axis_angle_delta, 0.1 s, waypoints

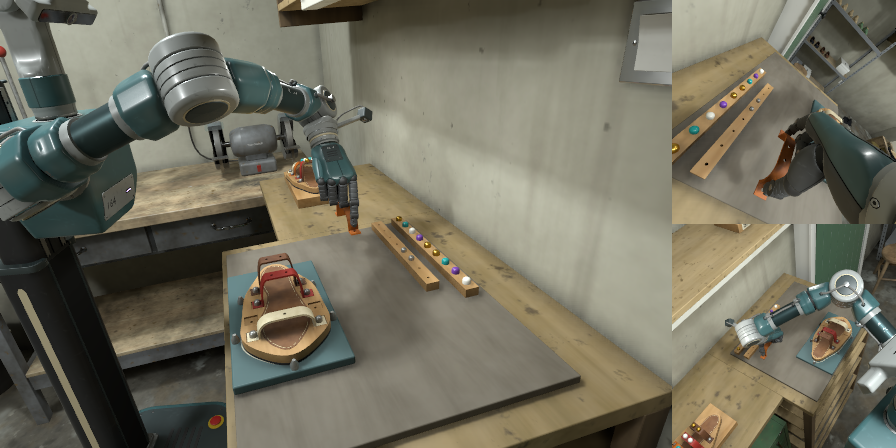R 573 -21 96, 2 1 -100, 26 -96 0, 54, tips 15 0 125, 15 93 126, 6 45 63, -10 42 56, -21 42 51. Base. Camera 559 -780 415, -1 91 -41, 100 -3 -8

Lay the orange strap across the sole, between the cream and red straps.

position: -3.2 -7.2 3.4; rotation: 0.09 -0.05 0.99 25.9; gripper: 4.0; thumb: 0.0 0.9 0.1; index: 0.1 -0.9 0.1; middle: 0.0 0.0 0.0; ring: 0.0 0.0 0.0; little: 0.0 0.0 0.1
base: 0.0 0.0 0.0
